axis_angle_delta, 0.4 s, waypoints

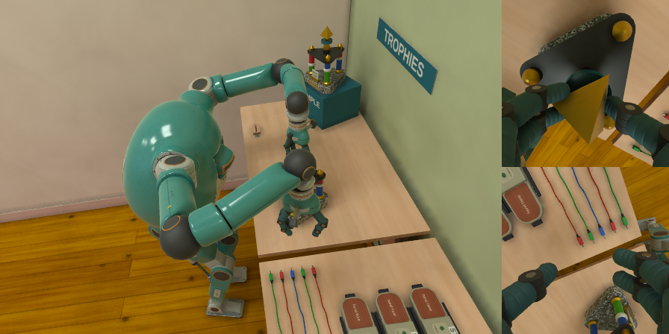R 430 -385 305, 1 1 -100, -97 22 -1, 50, tips 0 -34 146, 12 33 147, -12 33 147. L 430 -29 242, 0 0 -100, 63 -77 0, 31, tips 0 25 145, 12 -22 146, -12 -25 146. Base. Camera 420 -960 1056, -13 74 -66, 99 7 -11

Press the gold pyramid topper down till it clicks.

right position: 0.1 0.0 -0.1; rotation: 0.70 0.16 0.69 0.4; gripper: 5.1; thumb: 0.0 0.0 0.0; index: 0.0 0.0 0.0; middle: 0.0 0.0 0.0
left position: 0.0 0.0 0.4; gripper: 3.5; thumb: 0.0 0.3 0.0; index: 0.0 -0.2 0.0; middle: 0.0 -0.3 0.0
base: 0.0 0.0 0.0
